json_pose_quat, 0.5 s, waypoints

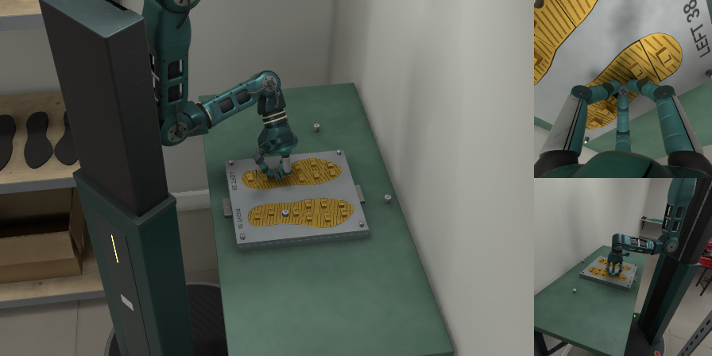R 267 -115 49, 0 -1 -100, 33 94 -1, 11, tips 0 -14 152, 13 8 152, -11 7 152. Base. Camera -733 -1008 1339, 52 49 -70, 68 -73 0
{"arm": {"position": [0.267, -0.115, 0.049], "rotation": [0.000, 0.166, 0.986, -0.003], "gripper": 0.011, "thumb": [0.000, -0.014, 0.152], "index": [0.013, 0.008, 0.152], "middle": [-0.011, 0.007, 0.152]}, "base": [0.000, 0.000, 0.000]}

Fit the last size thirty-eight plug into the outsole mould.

{"arm": {"position": [0.267, -0.116, 0.051], "rotation": [-0.001, 0.167, 0.986, -0.003], "gripper": 0.026, "thumb": [0.000, -0.021, 0.152], "index": [0.020, 0.011, 0.152], "middle": [-0.019, 0.011, 0.152]}, "base": [0.000, 0.000, 0.001]}
